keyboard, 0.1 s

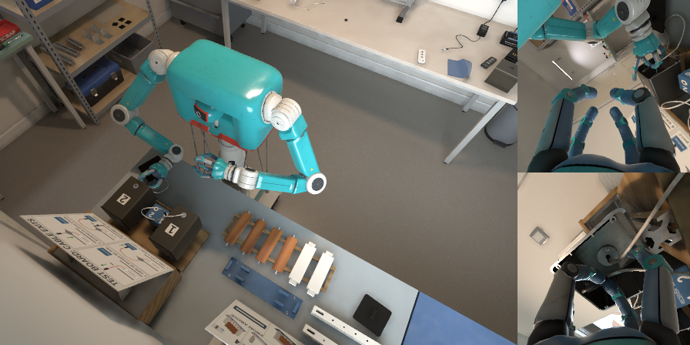R -480 1219 675, -53 -2 -85, 84 10 -53, 1, tips 0 -7 111, 49 0 125, 0 8 111, -81 0 119. L -222 1052 694, -93 7 37, 13 98 14, 29, tips 0 21 123, 22 0 123, 0 -21 123, -22 0 123. Base. Camera 1337, 1 85 53, 100 -2 0

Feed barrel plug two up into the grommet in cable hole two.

R> a3 r1 s6 x1 index -1 0 0
